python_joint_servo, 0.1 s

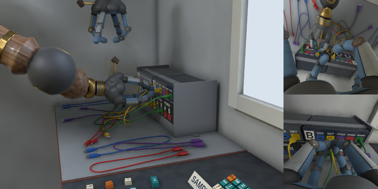R joints 24 63 -110 99 -26 -84 -126, 810 35 953, 99 -2 -12, -9 -76 -65, 0, tips 0 -8 177, 9 1 179, 1 12 178, -12 -1 179. L joints -64 107 93 99 -107 -84 -63, 674 86 1141, 0 0 -100, -87 48 0, 22, tips 0 21 163, 146 0 158, 0 -21 162, -146 0 157. Torso joints 345. Base. Camera 460 -1056 1209, 27 93 -23, 96 -29 -3
right.servo_j([0.415, 1.093, -1.928, 1.731, -0.448, -1.462, -2.193])
right.gripper.move(0.000)
right.move_thumb(0.000, -0.008, 0.177)
right.move_index(0.009, 0.001, 0.179)
right.move_middle(0.001, 0.012, 0.178)
right.move_ring(-0.012, -0.001, 0.179)
left.servo_j([-1.115, 1.865, 1.623, 1.724, -1.863, -1.471, -1.093])
left.gripper.move(0.022)
left.move_thumb(0.000, 0.021, 0.163)
left.move_index(0.146, 0.000, 0.158)
left.move_middle(0.000, -0.021, 0.162)
left.move_ring(-0.146, 0.000, 0.157)
torso.move(0.345)
base.move(0.000, 0.000, 0.000)

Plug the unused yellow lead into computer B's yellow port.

right.servo_j([0.407, 1.100, -1.915, 1.688, -0.441, -1.426, -2.182])
right.move_thumb(0.000, 0.009, 0.166)
right.move_index(-0.020, 0.000, 0.158)
right.move_middle(0.000, -0.016, 0.159)
right.move_ring(0.018, 0.000, 0.158)
left.servo_j([-1.110, 1.863, 1.626, 1.717, -1.863, -1.472, -1.090])
left.move_ring(-0.147, 0.000, 0.157)
